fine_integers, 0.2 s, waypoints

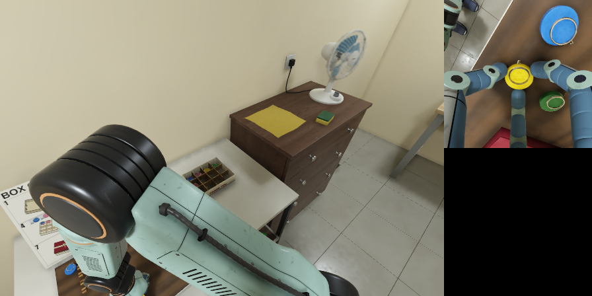R 323 256 24, 0 -1 -100, 99 12 0, 32, tips 0 -22 147, 22 12 147, -21 13 147. Base. Camera 35 158 779, 61 -46 -65, -60 -80 0
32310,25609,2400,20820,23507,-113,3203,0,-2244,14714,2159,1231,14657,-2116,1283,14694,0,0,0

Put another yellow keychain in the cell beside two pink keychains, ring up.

32303,25610,2163,20826,23514,-122,1593,0,-1922,14691,1919,1091,14634,-1756,980,14606,-20,19,1
